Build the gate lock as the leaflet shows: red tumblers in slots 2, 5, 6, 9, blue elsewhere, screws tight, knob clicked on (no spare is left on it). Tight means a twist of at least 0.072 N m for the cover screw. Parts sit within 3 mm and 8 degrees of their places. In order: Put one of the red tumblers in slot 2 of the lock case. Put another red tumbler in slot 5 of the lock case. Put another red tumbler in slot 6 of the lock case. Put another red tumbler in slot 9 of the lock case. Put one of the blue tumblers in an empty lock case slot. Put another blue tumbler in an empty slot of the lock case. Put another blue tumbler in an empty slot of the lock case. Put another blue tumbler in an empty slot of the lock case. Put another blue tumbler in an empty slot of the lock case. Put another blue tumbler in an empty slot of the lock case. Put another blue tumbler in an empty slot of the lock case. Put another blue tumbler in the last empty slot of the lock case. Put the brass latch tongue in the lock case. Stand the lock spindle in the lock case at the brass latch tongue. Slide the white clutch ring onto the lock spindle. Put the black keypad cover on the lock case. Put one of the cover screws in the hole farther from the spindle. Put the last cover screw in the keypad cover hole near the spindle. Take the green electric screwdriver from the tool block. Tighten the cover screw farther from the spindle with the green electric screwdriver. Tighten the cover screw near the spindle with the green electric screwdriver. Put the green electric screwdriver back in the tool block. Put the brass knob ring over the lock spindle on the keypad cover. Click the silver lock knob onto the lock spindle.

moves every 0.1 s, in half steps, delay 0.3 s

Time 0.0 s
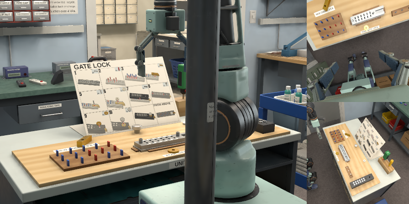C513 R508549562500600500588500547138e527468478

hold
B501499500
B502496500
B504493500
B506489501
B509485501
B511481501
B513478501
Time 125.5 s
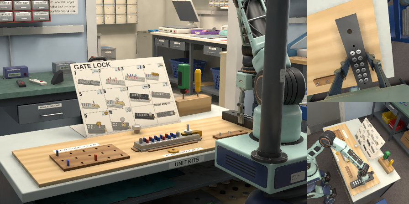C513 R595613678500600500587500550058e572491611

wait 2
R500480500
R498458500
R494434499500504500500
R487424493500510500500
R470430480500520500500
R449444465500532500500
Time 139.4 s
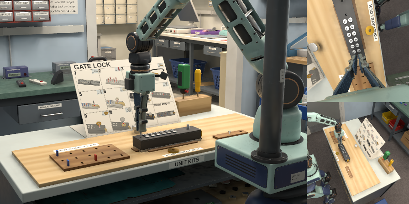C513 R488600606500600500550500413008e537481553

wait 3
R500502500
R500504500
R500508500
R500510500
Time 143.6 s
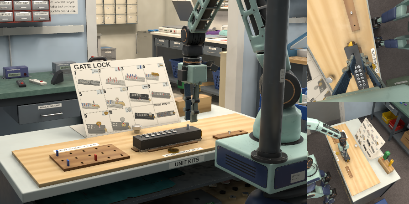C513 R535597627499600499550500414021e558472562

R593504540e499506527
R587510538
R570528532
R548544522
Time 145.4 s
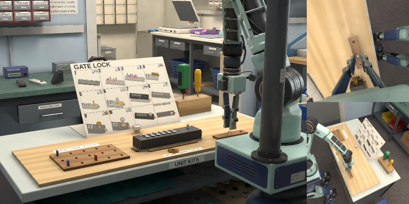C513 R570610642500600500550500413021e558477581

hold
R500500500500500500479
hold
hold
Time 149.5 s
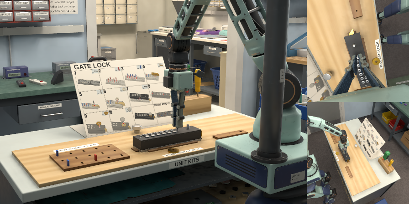C513 R521602625500600500550500414008e548477563

R500510500
R500508500
hold
R500500498
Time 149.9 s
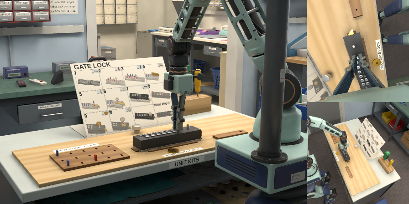C513 R521605625500600500550500413008e546477564

hold
hold
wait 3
R500500498500500500510
R500500498500498500507
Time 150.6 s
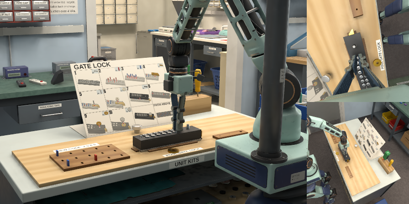C513 R521605625500600500550500413008e546478564

hold
R500500502500500500500
R500500500
hold
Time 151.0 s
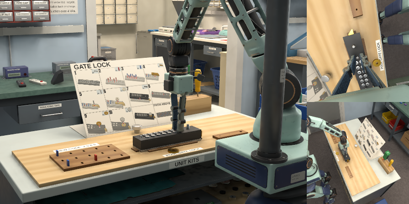C513 R521605625500600500551500414015e546478564

hold
R500480502
R500462506
R507450522502494500500
R515450541504486499500
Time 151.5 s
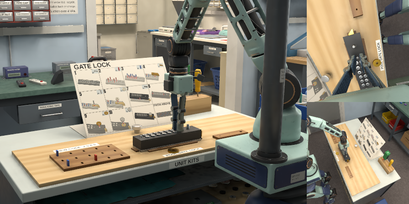C513 R521605625500600500551500414015e546478564

R519462556507476498500
R521478565509468496540
R522488569509464496540
R524490570511464499540
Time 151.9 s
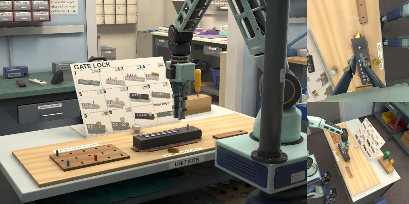C513 R523594631500600502557502418015e551475563

R524488570511464499540
R522488567511464499528
R522488569511464499500
R524488570511464497500
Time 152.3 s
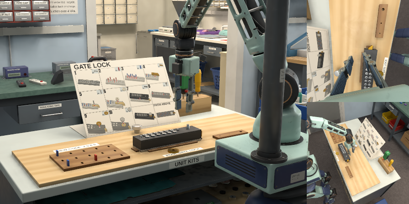C513 R528591646500600509577506436044e552476568

R524488570513464497500
R522488569513464499500
R522488569511464499500
R522488569511464499500
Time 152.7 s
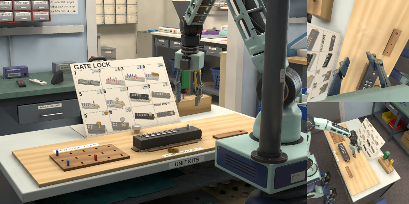C513 R533589661499599517591508460065e553477574

R522488569511464499500
R524488568511466499500
R524488570513466499500
R522488569513464499500
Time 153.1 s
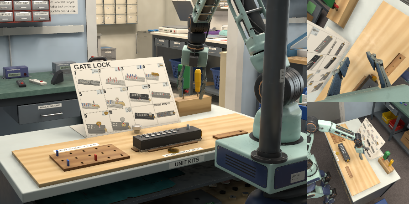C513 R537586676494597523599509487065e555478582

R522488569511464499500
R522488569511464499500
R518490568513464499500
R514490569513464499500
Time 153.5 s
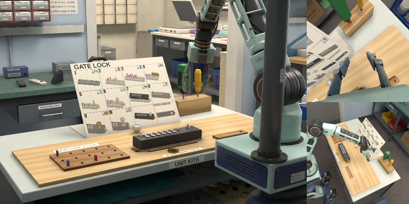C513 R542583691489595529599507514065e559481591

R505490571511464499500
R496492573511466499500
R488494571511476499500e502540550
R482496565506486500500e493544546
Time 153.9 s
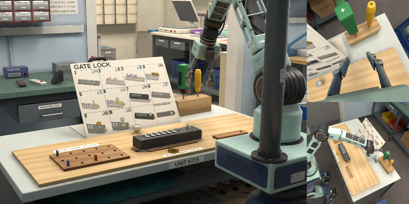C513 R546581707482593532591504541065e564485601

R478498548504492501500
R484500531
R490500514
R494498509
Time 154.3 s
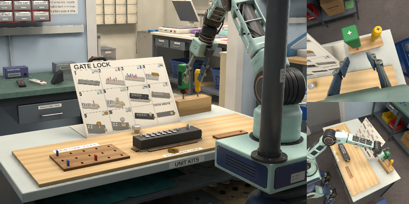C513 R543580721477592533583500556065e565495612

hold
hold
hold
hold
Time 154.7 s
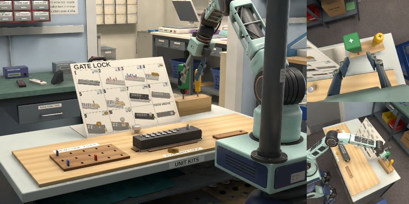C513 R541580725477591533583500556065e565498616

hold
R490506514
R483510527
R479512534
R479510534
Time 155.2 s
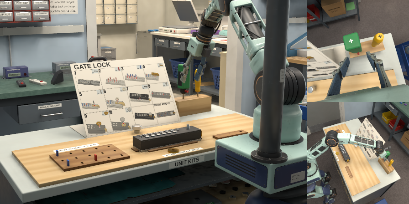C513 R541580725477591534583500556065e565498616

R482508531
R485508525
R490506516
R491504510
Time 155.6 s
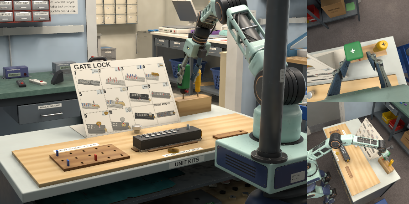C513 R536582731477591533583500556065e563506622

hold
R500500502
R500500500500500500460
R500500500500500500460
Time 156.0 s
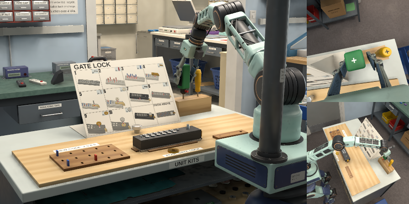C513 R534583735477591533583500556065e562512625

R500500500500500500460
R500500500500500500460
R500500500500500500460
R500500500500500500490
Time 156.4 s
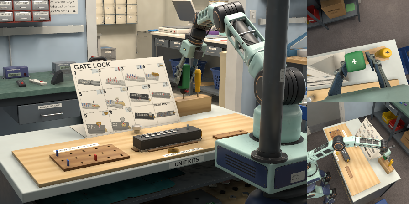C513 R534583735477591534583500556053e562512625

R500500500500500500490
R500500500500500500490
hold
hold
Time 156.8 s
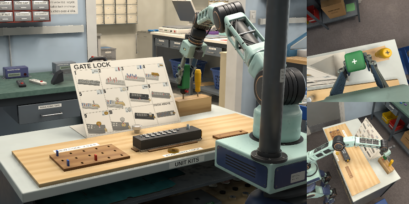C513 R534583735477591534583500556041e562512625

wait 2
R500470500
R500440502
R502418500
R503424497
R511446482
R524468463
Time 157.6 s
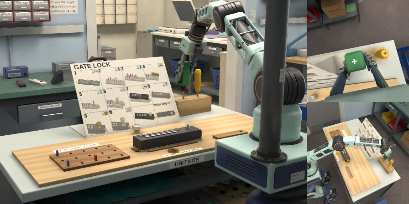C513 R534577735477591533583500556041e563512625

R535482435500498500500
R536490414500494498500
R517496399499482498500
R493496395498472500500
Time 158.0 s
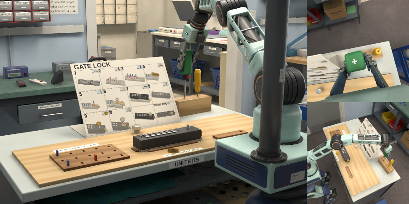C513 R536566732477591534583500556041e564505621

R470498396498466500500
R455498400496466499500e502462443
R447498400497466497500
R448498402499466498500
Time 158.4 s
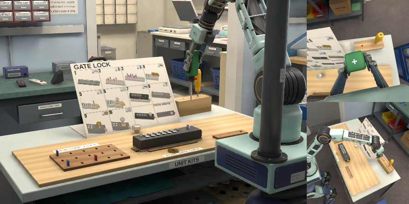C513 R540565711473591532575499566041e569486603

R451496401498464500500
R453496401498466500500
R450498403498466500500
R448496402498466500500
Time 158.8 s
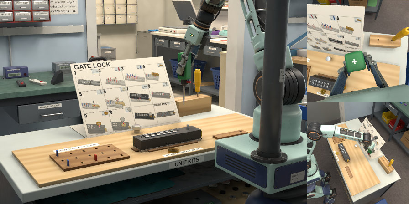C513 R530565690467591524557499582041e570478590

R450496403496466499500
R450496403498466500500
R450498403498466501500
R453496401498466500500
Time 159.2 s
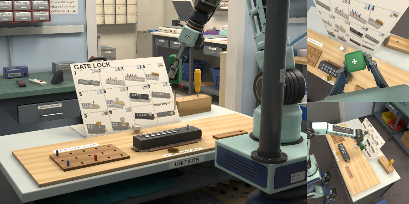C513 R519565669462592515534499594041e572473580

R452496403498466500500
R450496403498466500500
R451498401498466500500
R452498403500466500500
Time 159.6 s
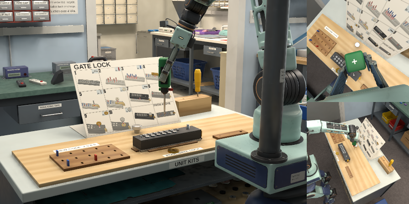C513 R509565647460592504509500600041e574470572

R454498404500466502500
R453496406498470501500
R458500419498480500500
R467506436500490500500
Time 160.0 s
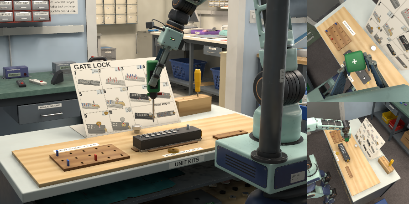C513 R498564626461592494483500599041e575469566

R481514460
R494518482
R499514498
R500508500498500500500
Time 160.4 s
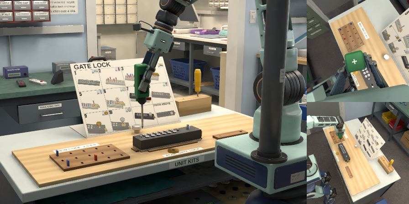C513 R489565609463592487468500595041e575468562

R500502500
hold
hold
hold
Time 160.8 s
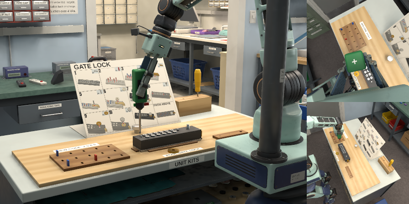C513 R488569606463592487468501595041e574469563

hold
R502498500
R504500501
R504502501
R501506502
R501508502
R502508500
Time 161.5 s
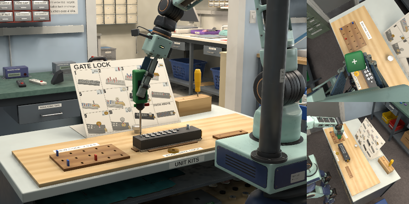C513 R488569606463592487468501595041e574469563

R500506500
R500498500
hold
hold
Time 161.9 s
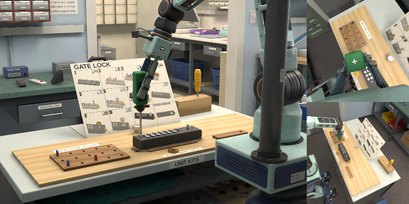C513 R488570607463592487468501595041e574469563

hold
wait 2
R500492500
R500484500
R502480500
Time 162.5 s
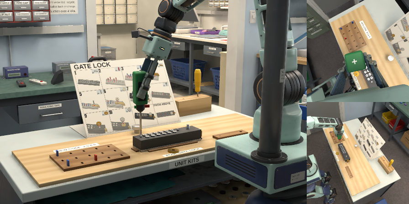C513 R488570607463592487468501595041e574469563

R502484500500500502500
R502494500
R502506499
R500508500
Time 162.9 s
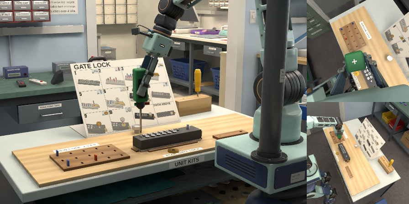C513 R488567607463592487468501595041e574469563

R500506500
hold
hold
hold
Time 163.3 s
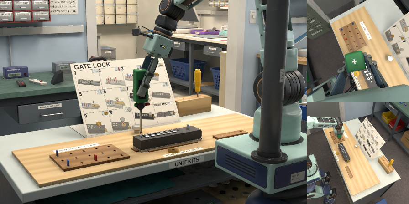C513 R488569607462592486468501595041e574469563

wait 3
R500500500
R502502500
R502506500
R502506500
R500506500
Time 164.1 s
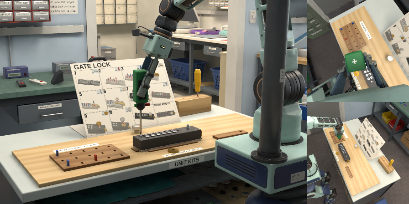C513 R488569607462592487468501595041e574469563

R500506500
R500498500
hold
hold
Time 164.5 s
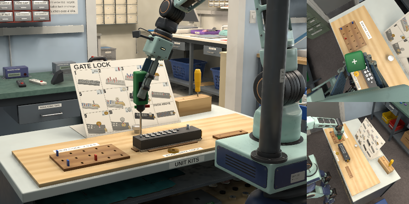C513 R489570607462592486468501595041e574469563

hold
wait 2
R500492500
R500484500
R500480500
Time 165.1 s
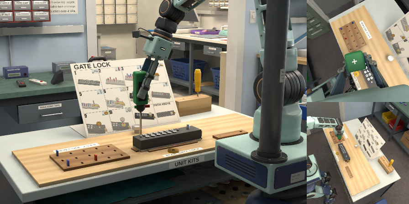C513 R489570607462592486468501595041e574469563

R500482500
R500494500
R500506500
R500510500
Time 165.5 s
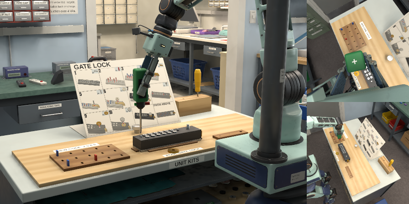C513 R488567607462592487468501595041e575469562

R502506500
hold
hold
R500498500
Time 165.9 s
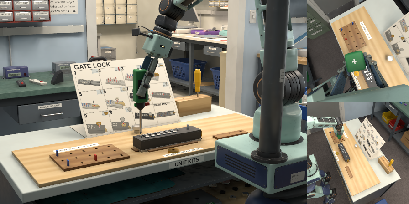C513 R488569607462592486468501595041e574469563

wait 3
R500500500
R500502500
R502506500
R502508500
R502508500
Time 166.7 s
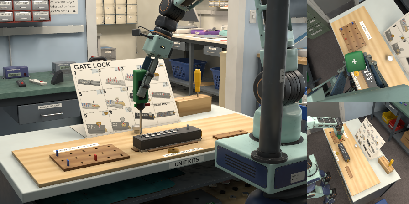C513 R488569607462592486468501595041e574469563

R500498500
hold
hold
hold
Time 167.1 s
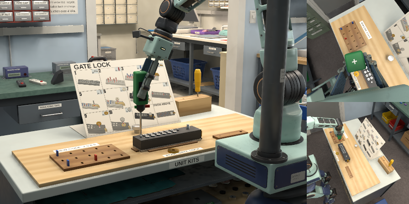C513 R489570607462591486468501595041e574469563

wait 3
R500502500
R500508500
R500514500
R500516500
R500518500
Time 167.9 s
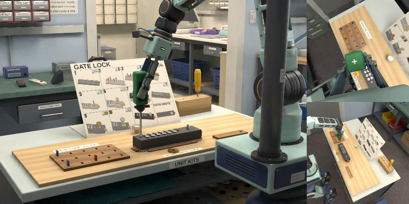C513 R488570607462592486468501595041e574469563

R500520500
hold
hold
hold
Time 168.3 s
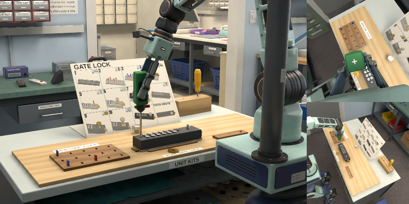C513 R489570607462591486468501595041e574469564

hold
hold
R500518500
R500520500
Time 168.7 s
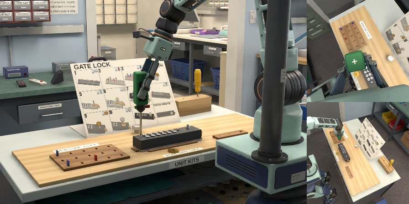C513 R489571607462591486468501595041e574469564

hold
hold
hold
hold
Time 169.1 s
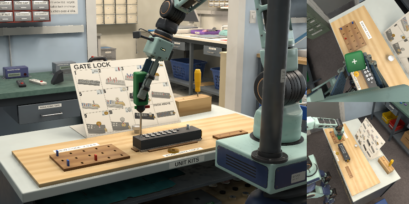C513 R489571607462591486468501595041e574469564

hold
R500520498
hold
R500520500
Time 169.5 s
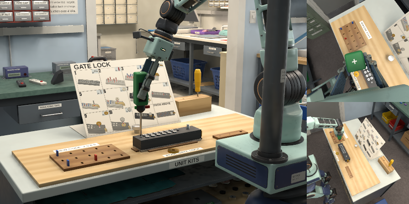C513 R489571607462591486468501595041e574469564

R498520500
hold
hold
R500520500
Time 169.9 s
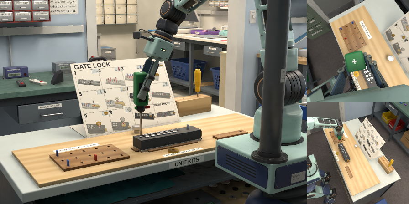C513 R489571607462591486468501595041e574469564

hold
R500520500
hold
hold
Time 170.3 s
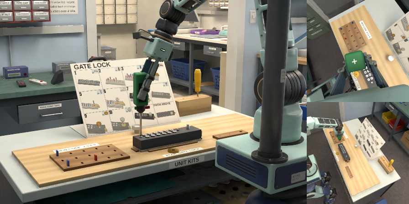C513 R489571607462591486468501595041e573469564

hold
R500512502500500498500
R500502500500494498500
R500492500500490498500
